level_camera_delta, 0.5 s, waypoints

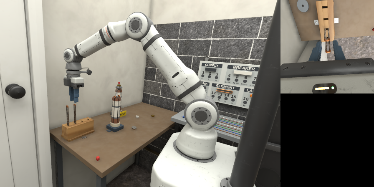R -332 237 757, 1 100 -1, 80 -1 -59, 29. Base. Camera 450, 2 23 97, 100 -9 0

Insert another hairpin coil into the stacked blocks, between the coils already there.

R500524500500500500500 B500500500
